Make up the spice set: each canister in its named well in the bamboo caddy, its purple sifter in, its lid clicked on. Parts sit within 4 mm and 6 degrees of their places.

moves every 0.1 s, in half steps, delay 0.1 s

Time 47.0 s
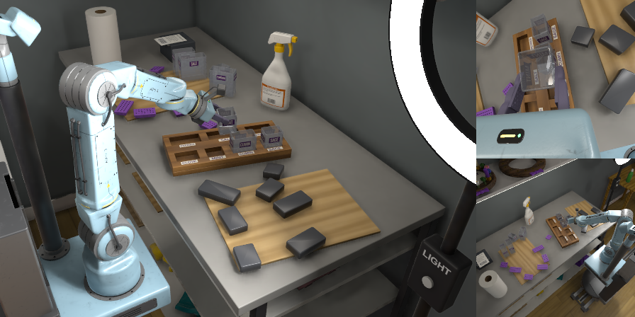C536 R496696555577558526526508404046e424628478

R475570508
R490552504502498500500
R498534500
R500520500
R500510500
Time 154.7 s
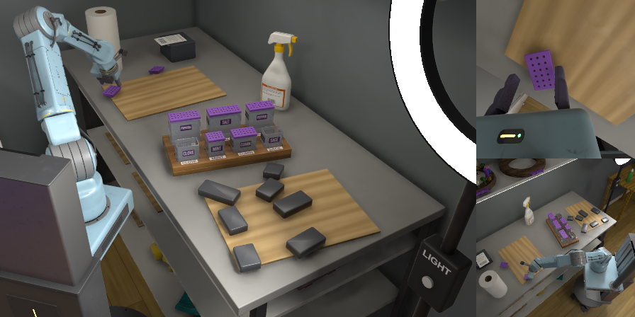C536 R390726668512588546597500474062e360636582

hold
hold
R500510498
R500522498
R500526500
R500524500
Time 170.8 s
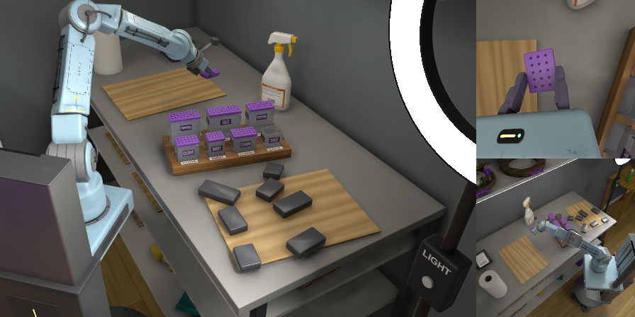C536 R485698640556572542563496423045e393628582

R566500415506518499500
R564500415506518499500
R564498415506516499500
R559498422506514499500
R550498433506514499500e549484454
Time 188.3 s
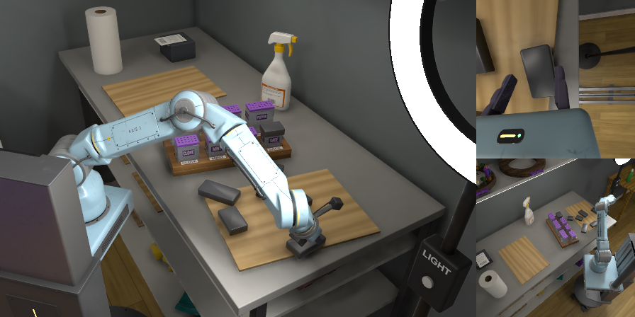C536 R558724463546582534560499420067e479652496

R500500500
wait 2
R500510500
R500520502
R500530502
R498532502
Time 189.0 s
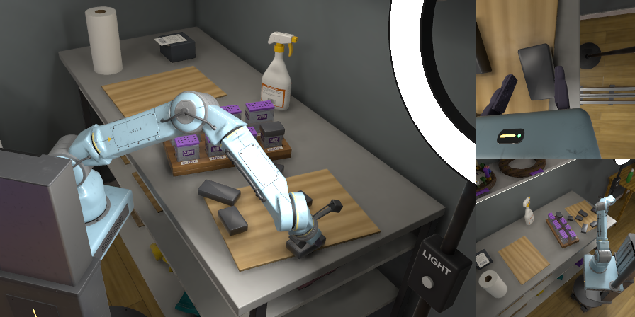C536 R558726463546582534560499420067e480653496

R496524503
R495510507502500500460
R495502507500498498460
R497500505500498498460
R498500502500500500460
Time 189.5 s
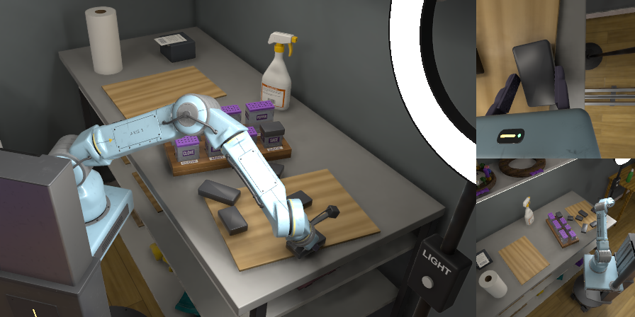C536 R557731465547582534561499421054e480654497

R500500500500502502490
R500500500500500500490
R500500500500500500490
hold
hold
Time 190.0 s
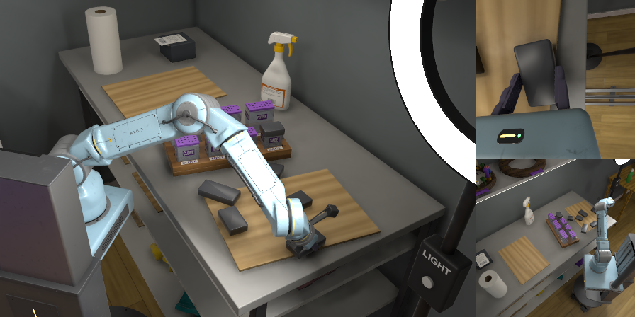C536 R557731465547582534561499420053e480654497

hold
R500484500
R500466500
R499444504
R498428511
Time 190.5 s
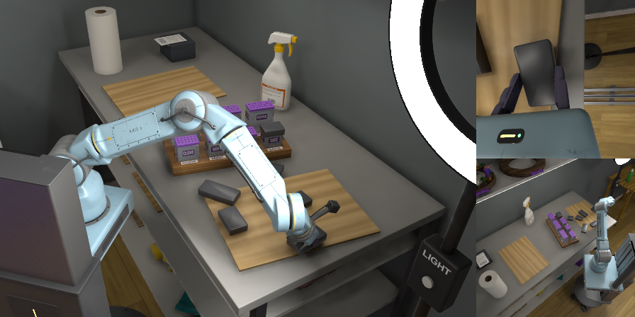C536 R557726465546582534561499420053e479652497

R496410523500502500500
R492404538502504500500
R487412561502506500500
R483424574502508502500
R481438588502508502500
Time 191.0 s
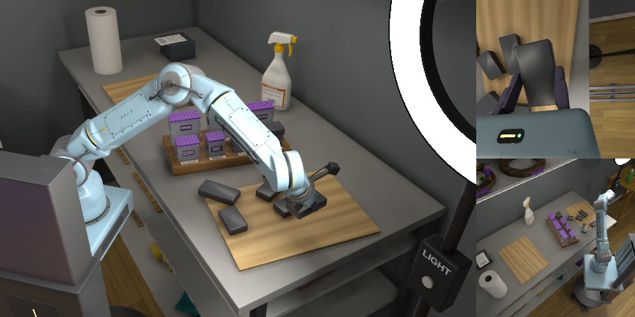C536 R555703476548581534558500418053e471639505

R479454596502508500500
R477468601502510500500
R478476603502510502500
R476486605502508502500e455472572
R476492607502508500500
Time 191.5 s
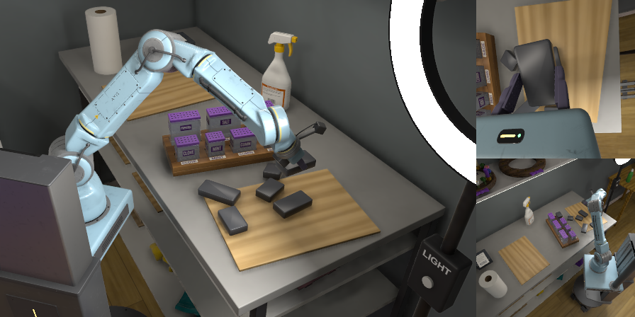C536 R548692503550581531550502414053e458626524

R476496607504508499500
R476498607504508499500
R476500607502510500500
R476500607502510500500
R474500607504508499500
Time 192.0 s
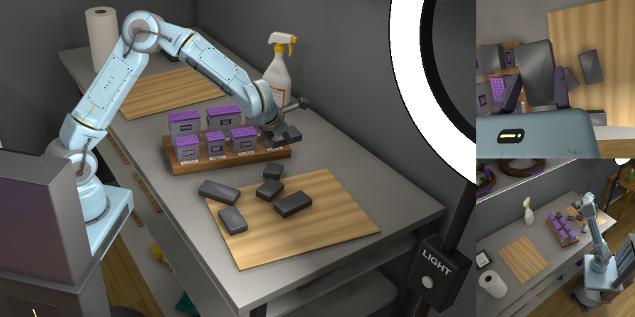C536 R542692532553580529543504410053e445621541

R475500609504508499500
R476500607502508500500
R476502607502508500500
R476502607504508499500
R474504607504508499500
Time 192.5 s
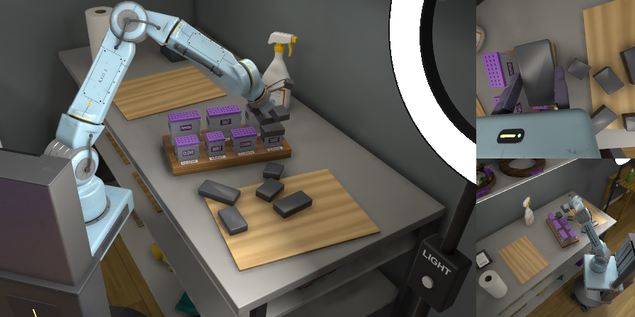C536 R535692561556579527535507407053e433621556

R474508607502506500500
R476510605502506500500
R479514588
R485516569
R489518546
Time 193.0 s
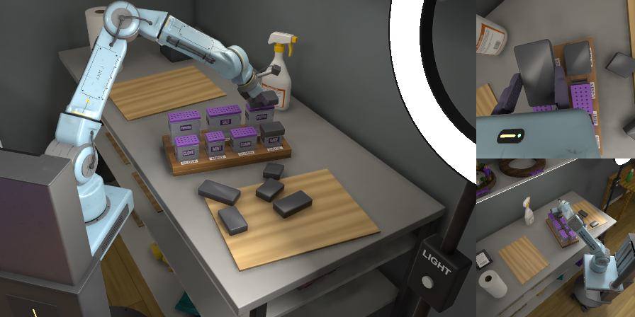C536 R528695588557578526530509405053e424626572

R494518527
R498512512
R499506504
hold
hold
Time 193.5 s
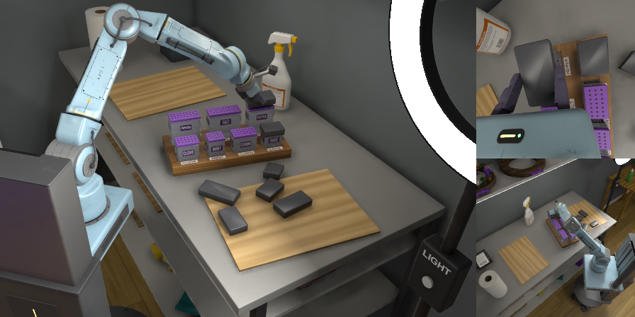C536 R527698593557578526530509405053e422629576

hold
R502506498
R502512498500502500500
R502514498
R500510500
R503506504
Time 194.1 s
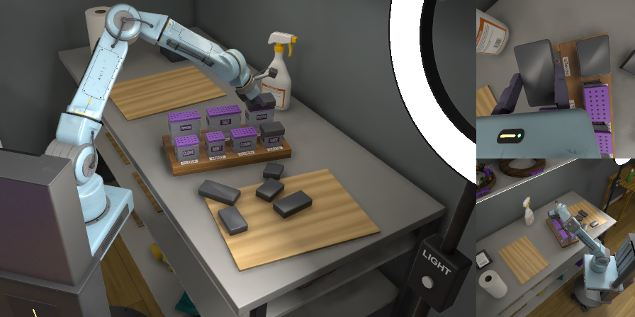C536 R527700593557578525530509405053e423630576

R506504509
R503504508492500503500
R501504504486500504500
R500504502486500502500
R500506498488500502500
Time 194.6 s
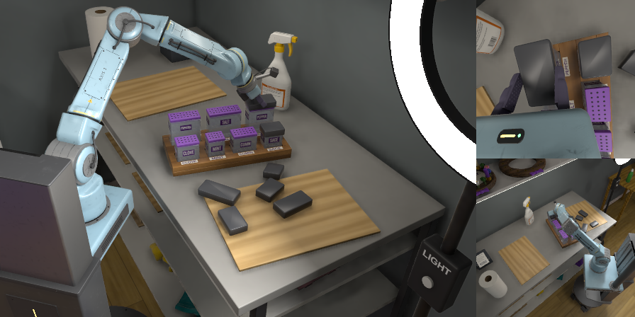C536 R528701595556581521530504405053e423633580

R500508498
R498512498
R500510498
hold
R500500500
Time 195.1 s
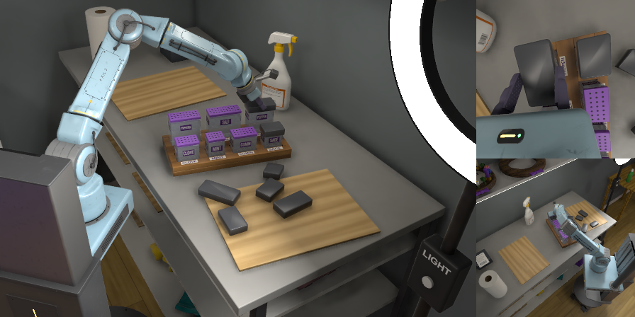C536 R528704594555582517530500405053e423636582

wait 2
R500510500
R500520500
R500524500
R498528502
R500534502
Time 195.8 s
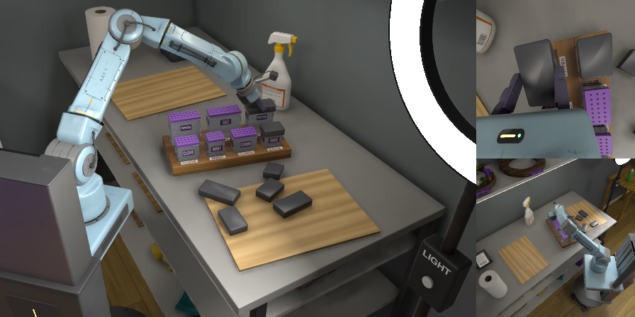C536 R528705594556581518530501405053e424636582

R500538502496500503500
R500538502
hold
hold
R500520500498500500513
R500502498500500500500
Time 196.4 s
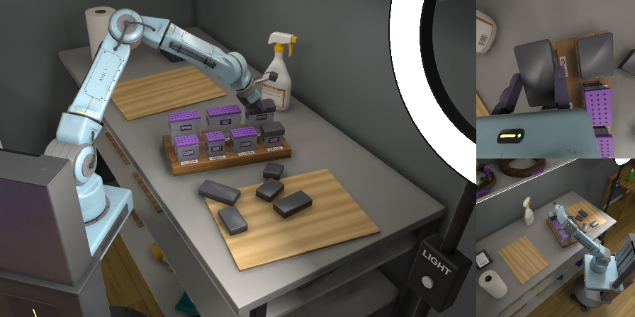C536 R528705594556581519530502404053e424636582

R501498496
R501494494
R503482493
R501468494
R497460478498498500500
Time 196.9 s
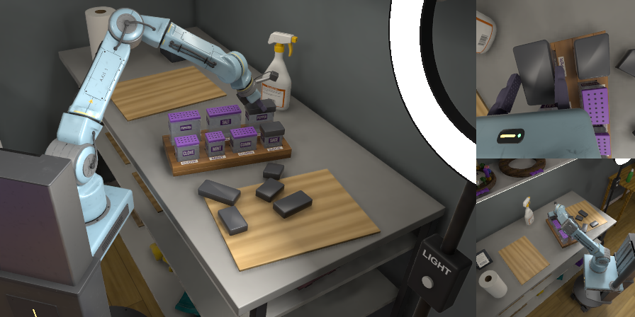C536 R528703593556581519530502405063e424634581

R493460455498496500500
R490470427494488503500
R486482409489476506500
R484490401483466509500
R482494400481458511500
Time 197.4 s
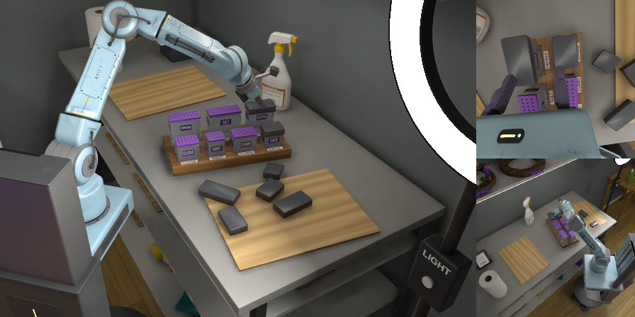C536 R526695578552583520539498408067e423624569

R482498400481452511500
R484498397481450511500
R482500400483450511500
R482502400485448510500
R482502400487448510500
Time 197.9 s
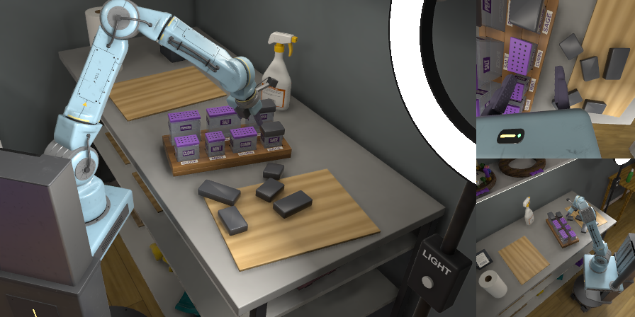C536 R521694550534591525576489435067e430615547

R482504398490446512500
R482510398494446511500
R484516397495446509500
R482522402497446509500
R483530404499446508500
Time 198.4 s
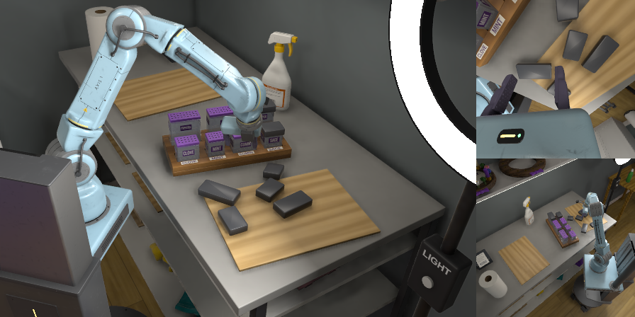C536 R516696523513595529598492481067e439614531

R484542409501446506500
R484554413503446506500
R487568427503452506500
R489578443503462506500
R492574465503476504500
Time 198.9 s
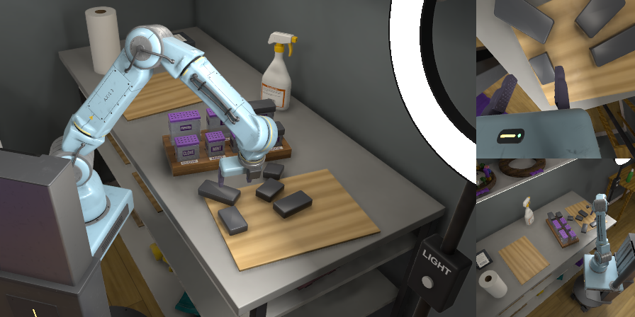C536 R512709499492595531595498531067e453621517

R497564480502486502500
R497546492
R497532496500498500500
R500518500
hold
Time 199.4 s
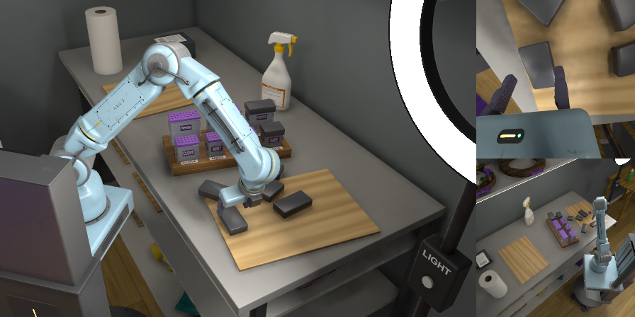C536 R511724493486594531590499543067e462629512

R500502500
hold
hold
hold
R500510500
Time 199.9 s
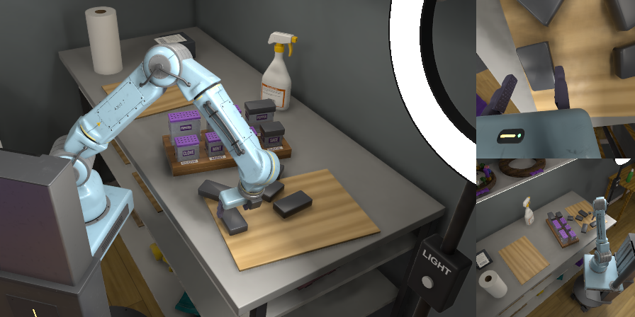C536 R511725493486594531590499543067e463629512

R500520500
R500530500
R500532500
R496522499
R493510497500500500460
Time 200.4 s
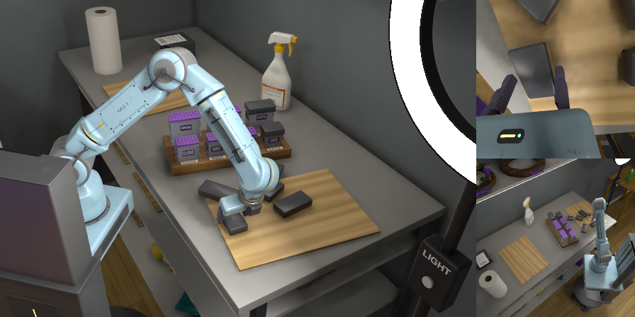C536 R511731493486594531590499543067e465632512

R493502497500500500460
R496500499500500500460
R498500498500500500460
R500500498500500500490
R500500500500500500490
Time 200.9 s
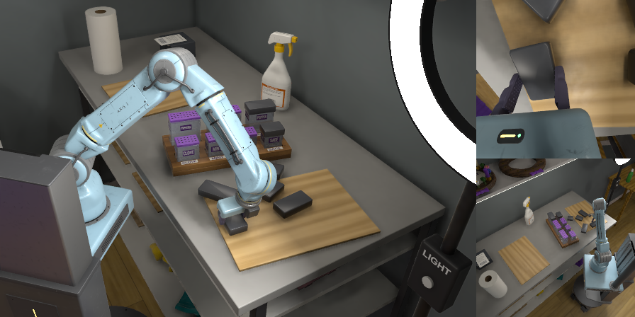C536 R509732492486594531590499543054e466632512

R500500500500500500490
hold
hold
R500484500
R500464502
R499444506500496500500
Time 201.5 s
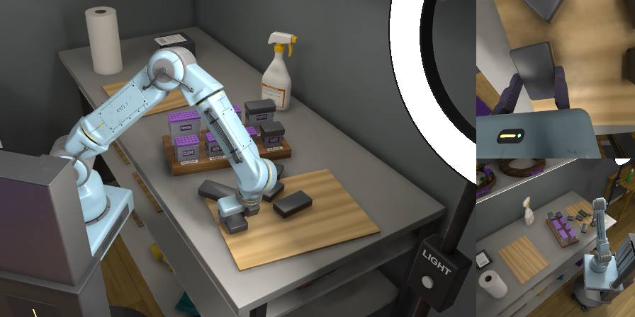C536 R509730492486594531590499543053e465631512

R500430514498490498500
R499418535495476497500
R501416557493464497500
R500430577491456497500
R500448589491450497500
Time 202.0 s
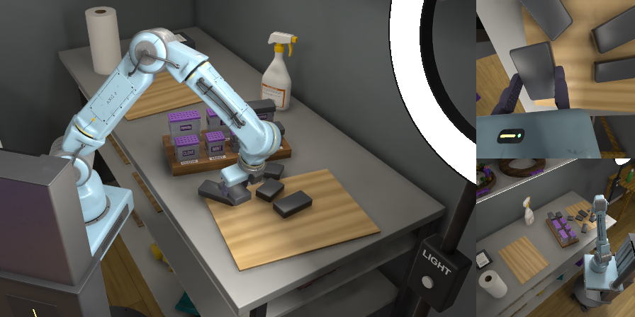C536 R509709502483595524579499561053e454622516

R499462599492446499500
R500474603492446501500
R500484605494446503500
R501492607495446505500
R500498605495446507500
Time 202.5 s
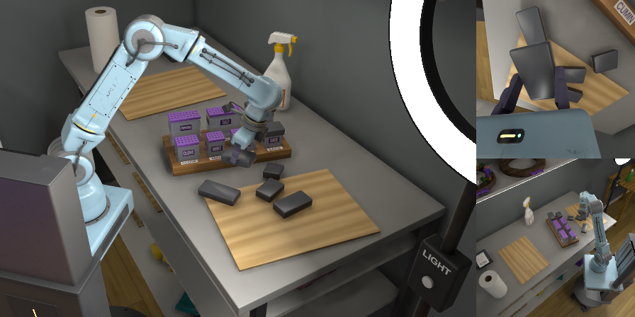C536 R509701529474596506539505592053e448619529

R501500607495446509500
R500502605498448511500
R500504605498450511500
R500508605500452512500
R500512603500458512500
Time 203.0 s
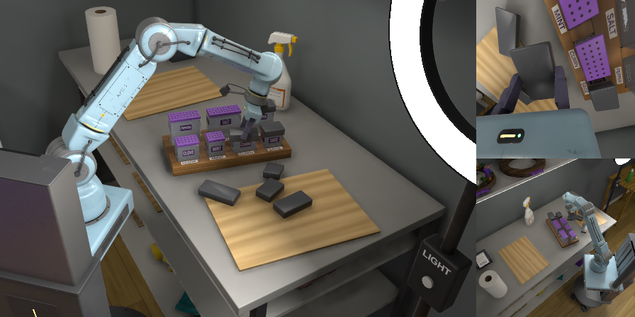C536 R509701559467594487489510599053e452626542

R500514587499472508500
R499516571501484504500
R499518547500494502500
R500518526500498502500
R502512512
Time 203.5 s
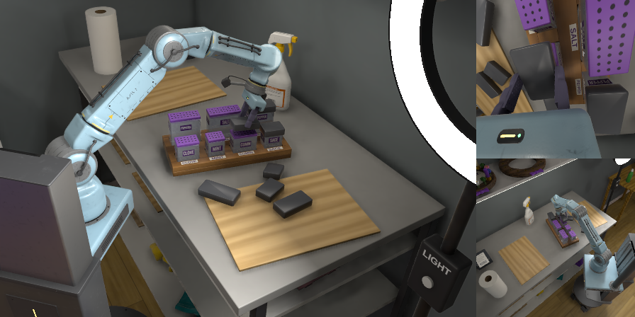C536 R509706578465591480470509595053e456636554

R501508504
hold
hold
hold
R500506498
R500512498
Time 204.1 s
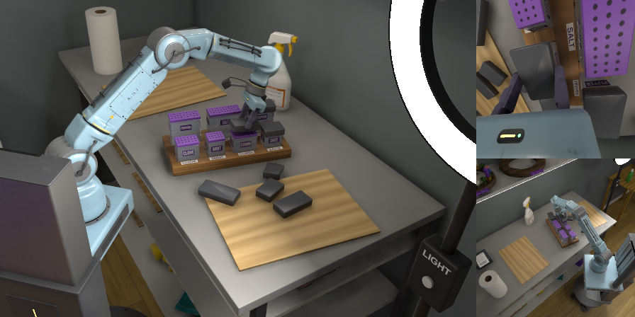C536 R509707579465592480469509595053e457637555

R500512500
R500510500
R497506496
R495504493502500498500
R497502492508500497500
